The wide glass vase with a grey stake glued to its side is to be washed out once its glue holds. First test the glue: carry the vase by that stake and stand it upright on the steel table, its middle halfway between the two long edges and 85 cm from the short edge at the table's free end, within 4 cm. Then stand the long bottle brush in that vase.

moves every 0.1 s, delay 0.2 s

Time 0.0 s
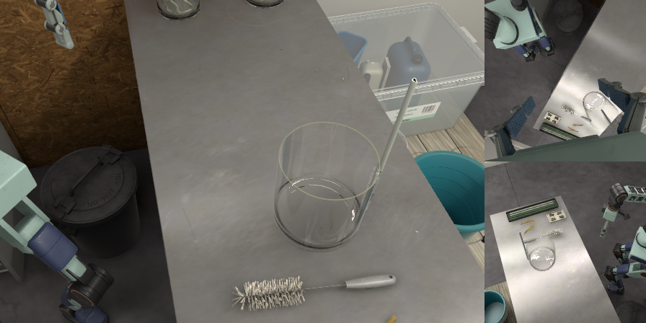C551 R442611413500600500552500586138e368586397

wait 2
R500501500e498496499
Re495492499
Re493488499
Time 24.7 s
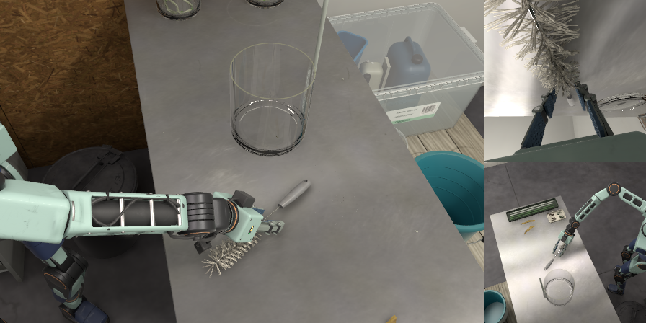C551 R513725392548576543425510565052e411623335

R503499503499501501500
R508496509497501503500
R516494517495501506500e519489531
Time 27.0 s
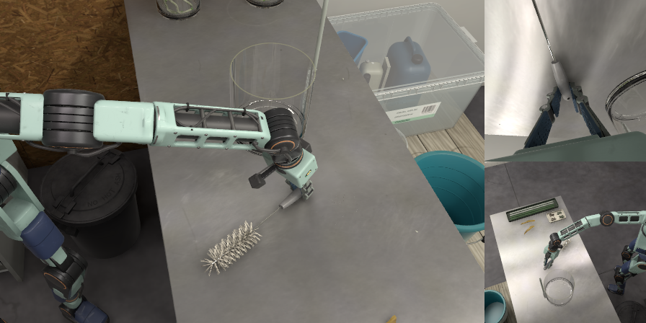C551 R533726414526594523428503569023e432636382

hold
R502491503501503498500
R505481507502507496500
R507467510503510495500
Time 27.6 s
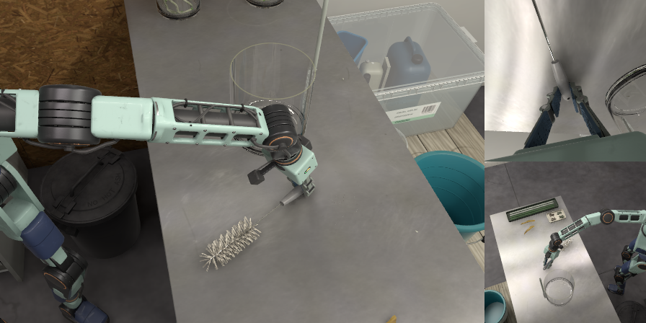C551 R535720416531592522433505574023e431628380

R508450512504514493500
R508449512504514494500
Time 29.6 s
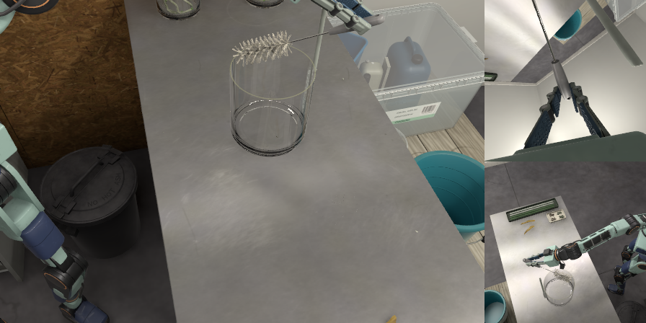C551 R555632447582555484527487595023e417600423

R500500500500500500500
hold
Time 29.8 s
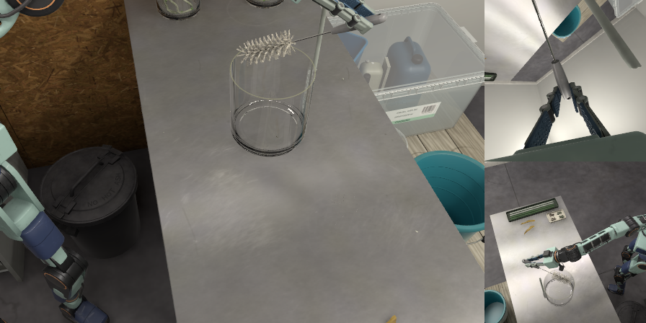C551 R555632447583554485526487596023e417600423

hold
R496508499499501496500
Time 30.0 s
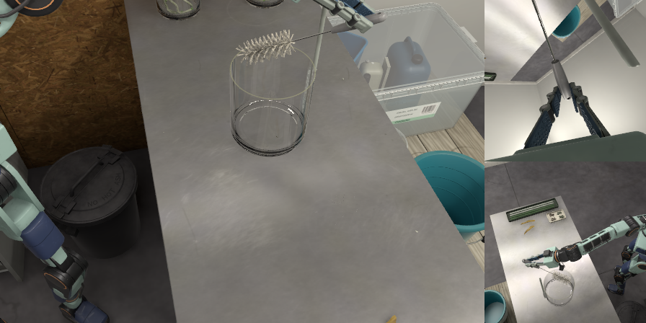C551 R555632447583554484527487595023e417600423

R492517498498503492500
R487527498497505488500
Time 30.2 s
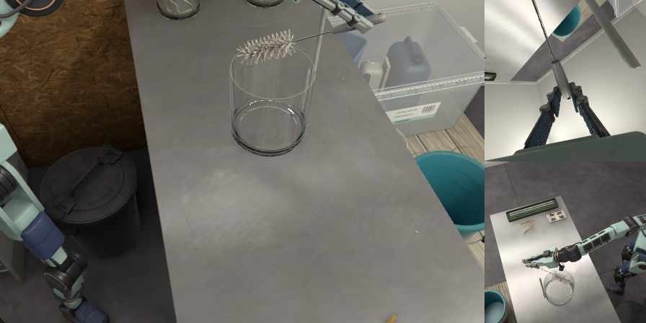C551 R555632447583553484527487595023e415598424

R484533497496506486500
R482536498495507484500e474518553
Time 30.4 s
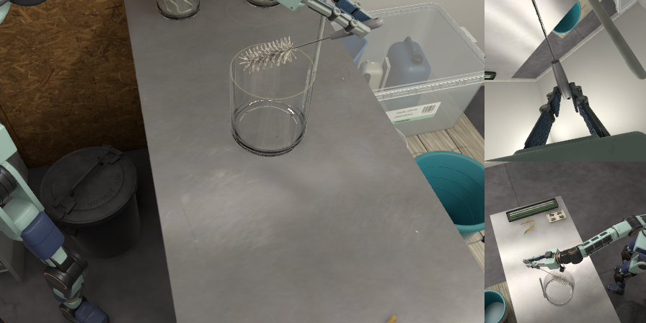C551 R553637446587546481528486595023e410594430

R481536501495507484500e477534555
R483533503496507484500
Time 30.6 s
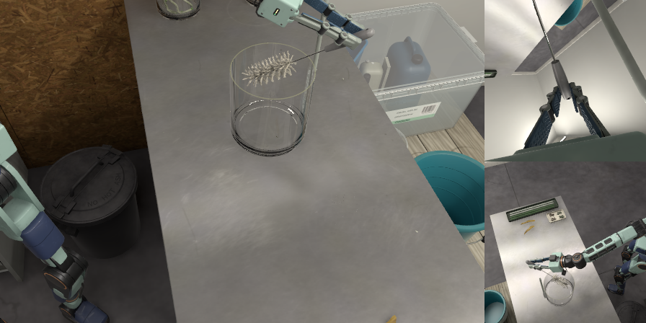C551 R550645445590536476531486594023e404597441

R484529505497506485500
R487522505497505488500
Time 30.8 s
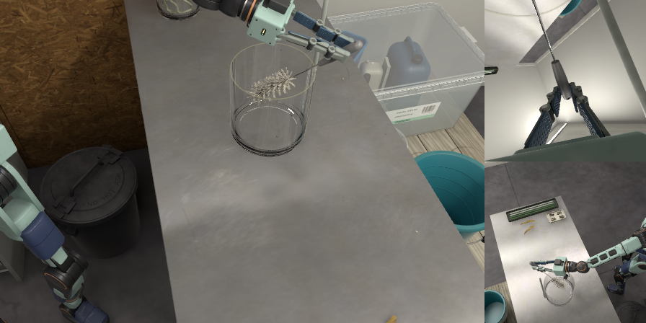C551 R546653446593524471533486593023e400607452

R490517504498503492500
R495509502499502496500
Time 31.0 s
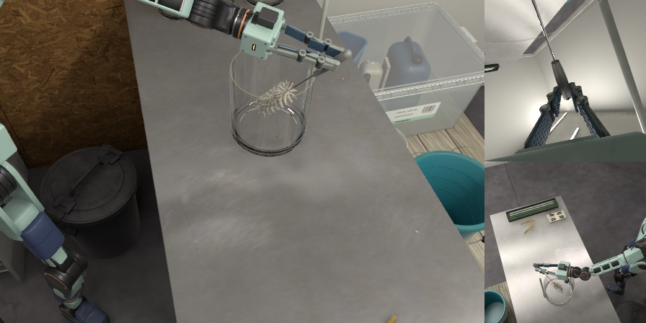C551 R542658447593513467535484592023e398615458

hold
hold
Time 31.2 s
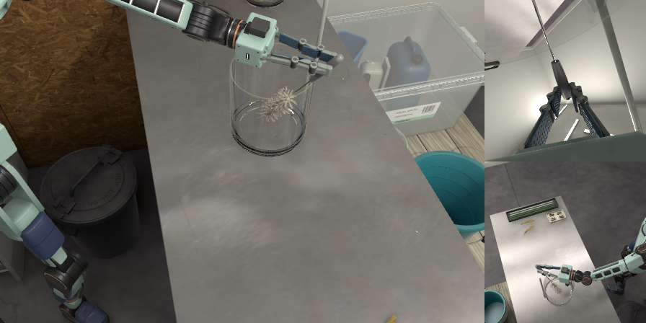C551 R541661448593508465536484592023e397619460

hold
R500502500500500500540
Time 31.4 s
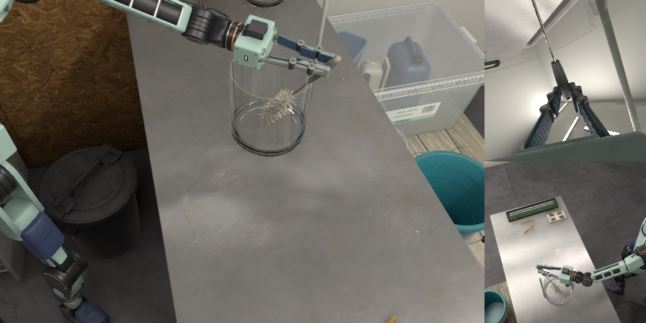C551 R541661448593507464537484592023e397619460

R500502500500500500540
R500502501500500500540
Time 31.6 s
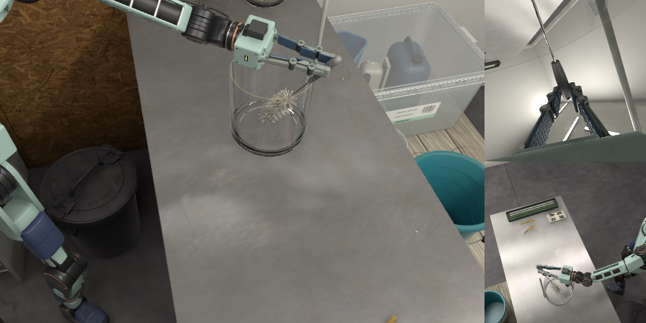C551 R541661448593507464537484592023e397619460

hold
hold
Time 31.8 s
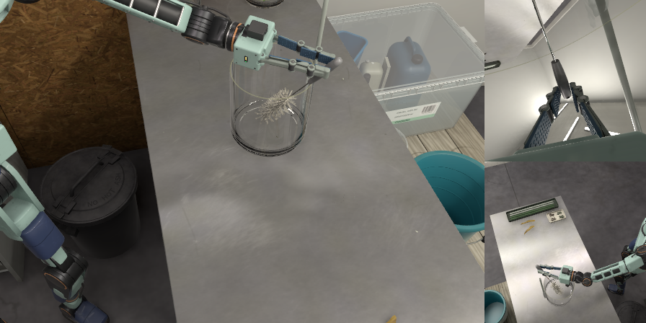C551 R541662448593508464537484592036e397619460

hold
R500498500
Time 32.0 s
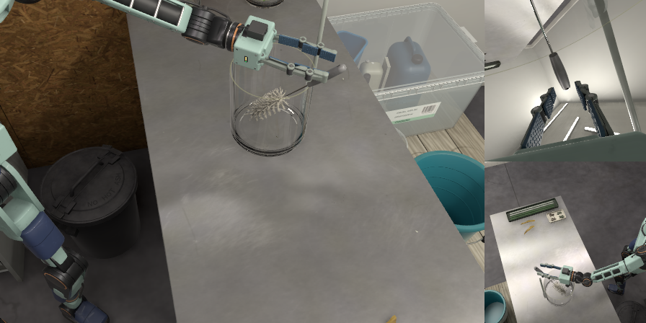C551 R541662448593507464537483592062e397619460

R496488501
R490476503
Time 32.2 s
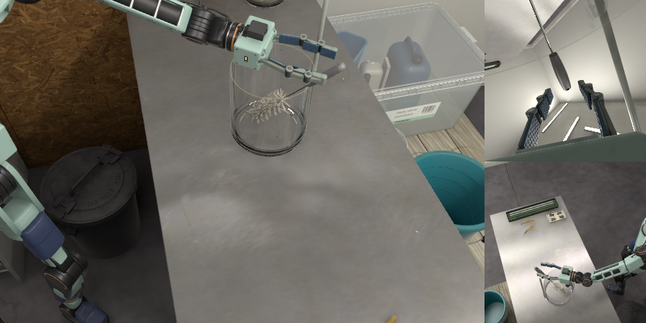C551 R541662448593507464537483592064e397619460

R480466506
R471460508
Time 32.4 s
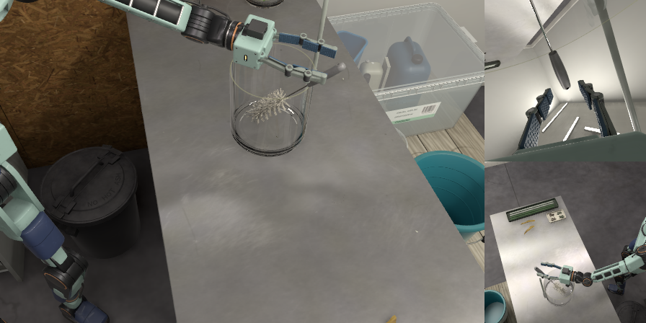C551 R540658448593507464537483592064e395615460

R465459508
R464462507
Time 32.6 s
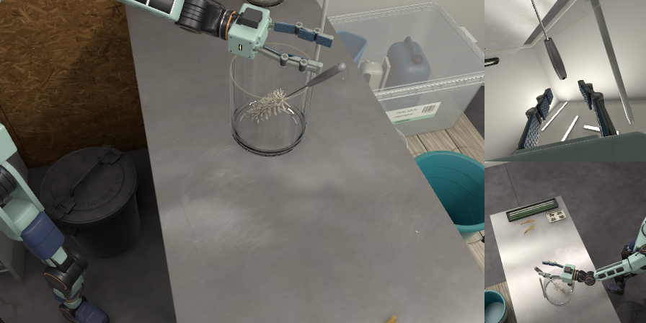C551 R534650450593508465536483592064e388607462

R470471505
R478479504
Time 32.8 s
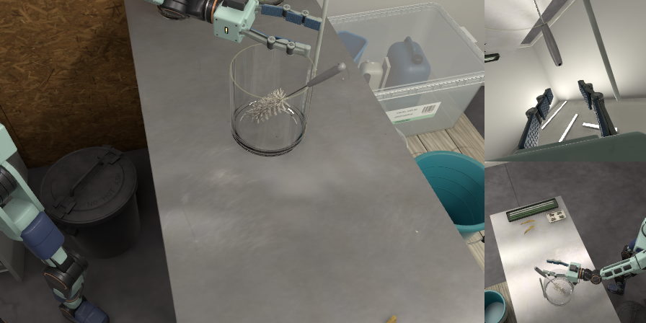C551 R527642452593508465536483592064e381599462

R488489502
R496496500
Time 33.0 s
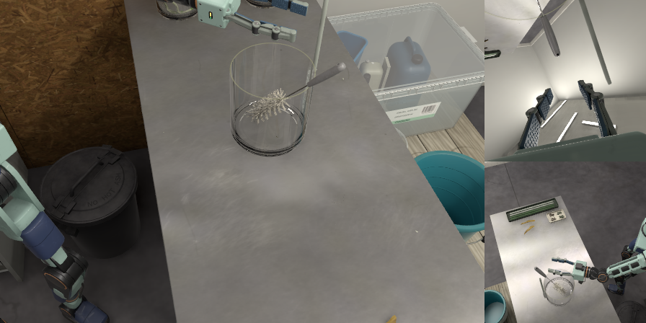C551 R520636453593508465536483592064e376594461

hold
hold
